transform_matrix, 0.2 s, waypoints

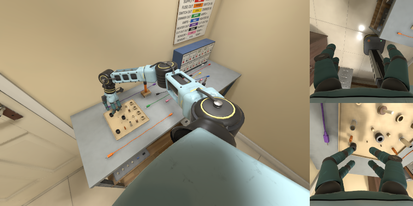R 561 -207 85, -2 24 -97, -100 -5 1, 34, tips 18 -25 131, 19 25 131, -19 25 131, -19 -24 131. L 391 270 327, 0 0 -100, 0 -100 0, 112, tips 19 66 131, 19 -66 131, -19 -66 131, -19 66 131. Base. Head -52 50. Camera 102 -60 617, 40 -51 -76, -78 -62 0
right matrix: 0.051 -0.998 -0.024 0.561 -0.970 -0.055 0.236 -0.207 -0.237 0.011 -0.971 0.085; gripper: 0.034; thumb: 0.018 -0.025 0.131; index: 0.019 0.025 0.131; middle: -0.019 0.025 0.131; ring: -0.019 -0.024 0.131
left matrix: 1.000 0.001 -0.002 0.391 0.001 -1.000 0.000 0.270 -0.002 0.000 -1.000 0.327; gripper: 0.112; thumb: 0.019 0.066 0.131; index: 0.019 -0.066 0.131; middle: -0.019 -0.066 0.131; ring: -0.019 0.066 0.131
base: 0.000 0.000 0.000
head: -0.901 0.864

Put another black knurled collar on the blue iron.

right matrix: 0.060 -0.998 -0.015 0.582 -0.968 -0.061 0.243 -0.177 -0.244 0.000 -0.970 0.058
left matrix: 1.000 0.001 -0.003 0.391 0.001 -1.000 0.000 0.270 -0.003 0.000 -1.000 0.327
head: -0.899 0.865
